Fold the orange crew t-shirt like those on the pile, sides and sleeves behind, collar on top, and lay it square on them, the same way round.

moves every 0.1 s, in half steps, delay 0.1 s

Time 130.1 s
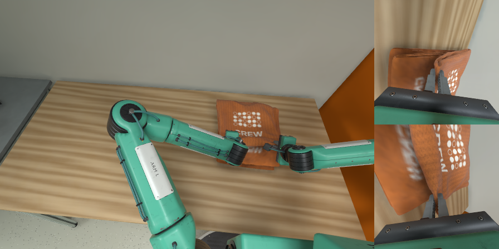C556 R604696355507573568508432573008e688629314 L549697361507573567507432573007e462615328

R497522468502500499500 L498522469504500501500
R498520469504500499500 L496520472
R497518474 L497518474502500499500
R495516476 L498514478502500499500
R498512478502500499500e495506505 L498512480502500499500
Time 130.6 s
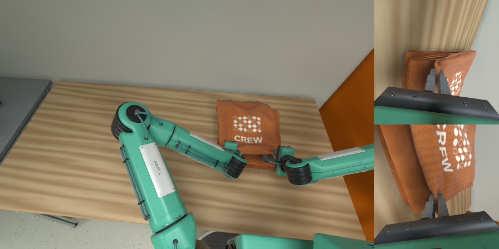C556 R603702348508572569507430572008e686633316 L548703354507572569507430571007e463620330

R499510482 L499510482502500499500
R500508484502500501500 L497510482
R500508485 L498508486502500499500
R501506487 L499506488
hold
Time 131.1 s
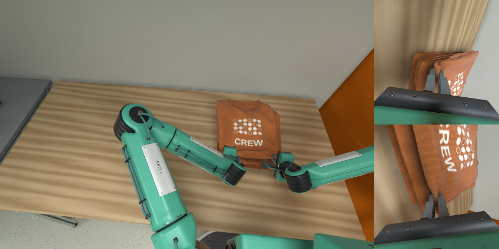C556 R603704344507571570508429570009e685635317 L548705350508570571507429570008e464623331

hold
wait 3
R498500492 L500500492
R499500488 L499500488
R498498484 L500500484
R499498482 L499500482
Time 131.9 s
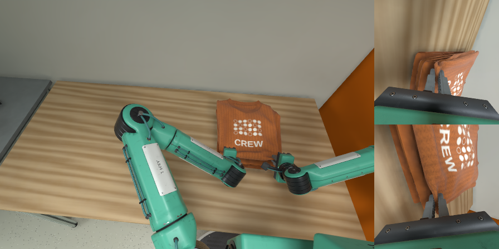C556 R602704343508570571508429570009e684636317 L547705349508570571507429570008e464623331

R498500484 L497500482
R499500488 L498500486
hold
R500498494 L500500494
hold
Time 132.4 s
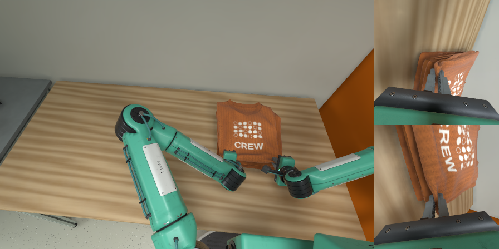C556 R602704340508570571508429570009e684636318 L547705346508570571507429570008e464624331

hold
R499500498
hold
R499500498500500500522 L501500498498500501522
R499496498 L501496498
R499492498 L499494498
L500494500e499490498
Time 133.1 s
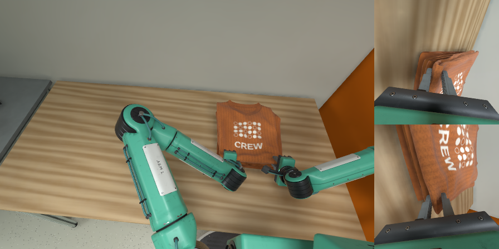C556 R602704340508571570508429570031e684636318 L547705346508571570507429570030e464623331

hold
R500492492 L500492492
R500488484 L499488482
R497484476498500501500 L497484476498500501500
R496480472496500499500 L496482472496500501500
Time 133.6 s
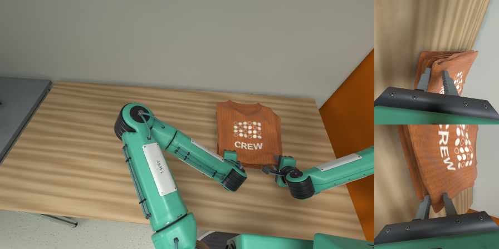C556 R602702338507571570508429570031e684635318 L547703344508571570507430571030e465621331

R496478472494500500500e496478501 L496480472494500502500
R497480474492500500500e498482499 L499480475494500502500
R500486484e503492497 L500486484496500501500
Re501500498
hold
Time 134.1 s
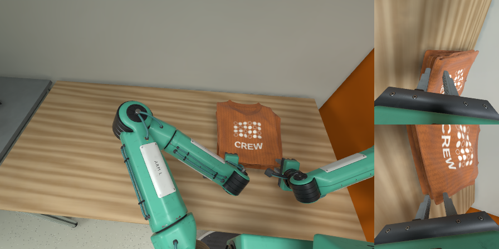C556 R601697333507574567508433574031e683632318 L546699339507574567508433574030e464618330

hold
hold
hold
R499490498496500501540 L499488498496500499540
R500478500490500501500 L500478500490500501500
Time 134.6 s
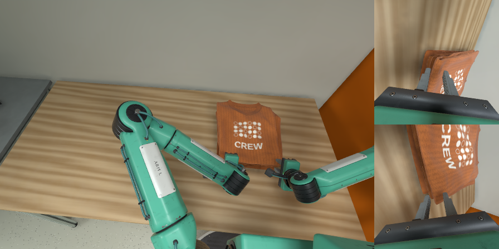C556 R601697333507575566508434575034e684631317 L546698339507575566508434574042e463617329

R501464504484500502500 L501464504484500502500
R502454508480500502500 L502454506480500503500e480452472
R504444513476500503500 L501444510476500503500e474448466
R501438518474500503500 L502438516471500502500
R503434524474500503500 L505434524471500502500
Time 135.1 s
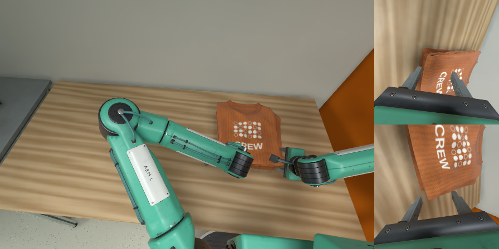C556 R602684336506587550509450586071e690622312 L547686342505587550509450586070e457606321

R503434532474500503500 L504434530474500503500
R504436538476500503500 L504436536476500503500
R505438542476500503500 L505438542476500503500
R505442548476500503500 L507440546476500503500
R506446552476500503500e485482506 L506444550476500503500e523488508
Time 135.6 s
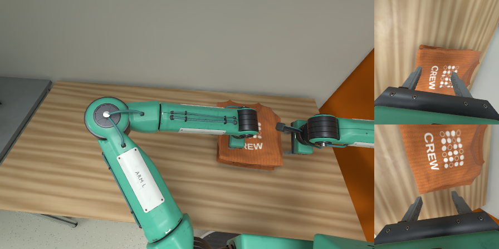C556 R603668346503596527510472596071e691616309 L548669352503596528510472596070e457600318

R507450556480500502500 L507450554478500502500e528490513
R506452560482500501500 L506454559482500501500e534496518
R508458564482500501500 L508456564482500503500
R507460571484500500500 L507458571482500503500
R509468568485500500500 L509468568486500502500
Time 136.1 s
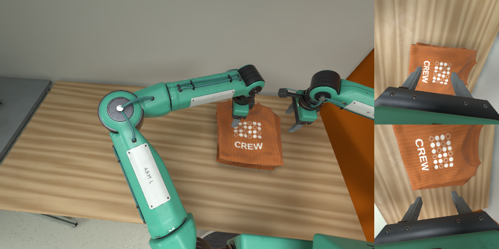C556 R605655364501600508510492599071e684613313 L550657370501600508511492599070e466599323

R507474562488502501500 L507472562488500501500
R505480546492502500500 L505478546490500501500e541502520
R505486532494500500500 L505486532
R502492514 L502492514498498501500
hold
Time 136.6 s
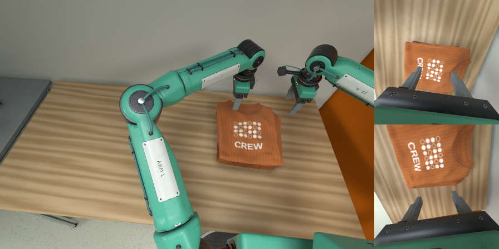C556 R606651376500600500510500599071e676612317 L551652382500600500510500599070e475600328

L499498498
hold
R502500499501500502495
R508504500501500504500
R517508501500500508500
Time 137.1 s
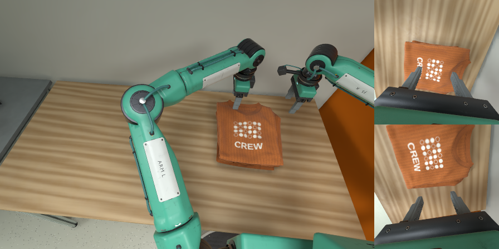C556 R606651376499600500510500599066e677613317 L551652382500600500510500599070e475600328

R526514503501500512500
R530518504503500518500
R539526506502500522500
R545532506501500527500
R546536508502498531500
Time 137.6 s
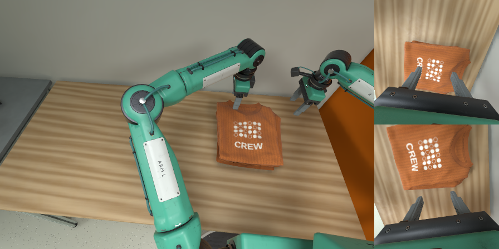C556 R615658378481598502510500599066e690622312 L551652382500600500510500599070e475600328

R544538509504498530500
R540540508502500531500
R537542506502500531500
R531542508502500531500
R527544509503500532500
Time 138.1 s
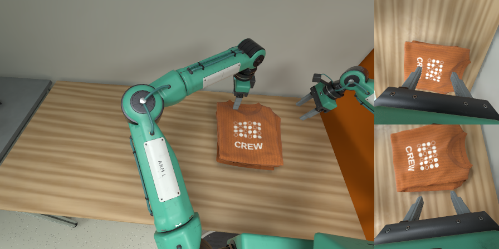C556 R626669380454589504509501600066e703637303 L551652382500600500510500599070e475600328

R523544508503500532500
R522546506503498534500e524554473
R520548505503498534500
R519550507503500534500
R514550506503500534500
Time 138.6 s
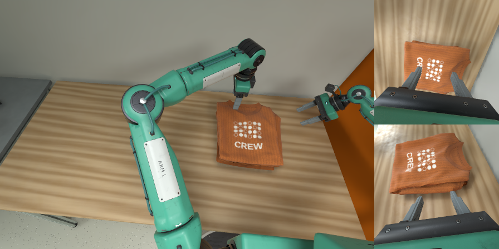C556 R632682383429570506508500600066e709652295 L551652382500600500510500599070e475600328

R514552504503500534500
R509552504503500534500
R504552505503500532500
R495550504502500531500
R488546501504500528500
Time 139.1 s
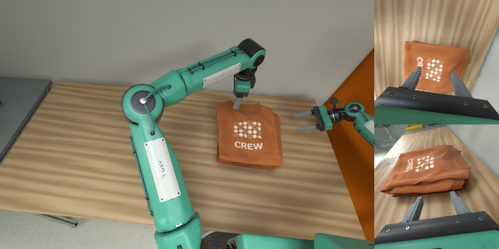C556 R634696385411544507508500600066e709668291 L551652382500600500510500599070e475600328

R481540499503500524500
R477534498502500520500
R479526498502500514500
R485518498501500510500
R491508498
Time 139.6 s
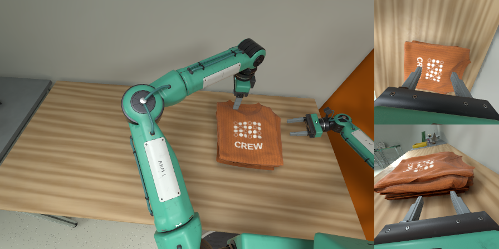C556 R630705385404528508508500600066e704679291 L551652382500600500510500599070e475600328

hold
hold
hold
R496498499
R489498499
R483496499
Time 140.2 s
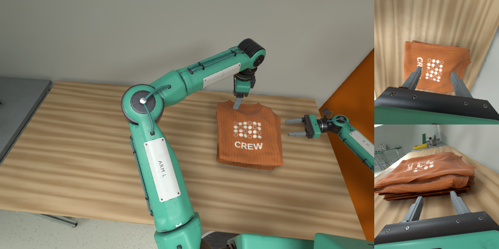C556 R629705385404528508508500600066e704679291 L551652382500600500510500599070e475600328

R481496499
R477496500
R475496501e491498511
R475496501e491498511
R477496500e491500511
